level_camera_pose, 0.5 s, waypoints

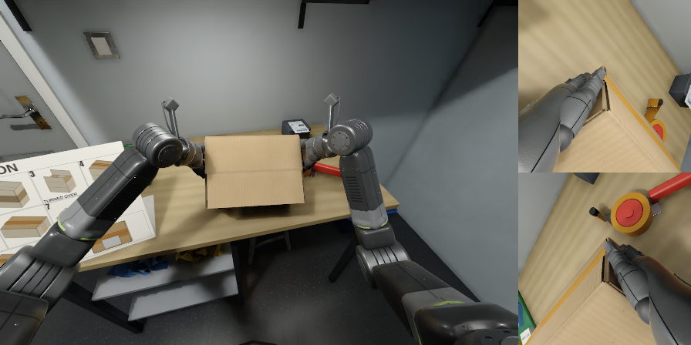R 62 347 482, -91 35 22, 41 68 61, 29, tips 55 104 74, 27 143 97, 4 153 102, -17 145 97, -40 122 85. L -88 346 467, 85 35 40, 52 -68 -51, 30, tips 56 -104 74, 27 -143 97, 4 -153 102, -17 -145 97, -40 -123 85. Base. Head -15 38. Camera 557, 1 66 75, 100 -1 0
R516587370409535522541568561029t500500500i500500500m500500500r500500500l500500500 L478586367585535540552432449030t500500500i500500500m500500500r500500500l500500500 B500500500 E500500

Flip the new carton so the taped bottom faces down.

R514593372411544507544584532028t504498501i500498503m500497504r500498503 L479593369587544522549416476030t499500500i500501500
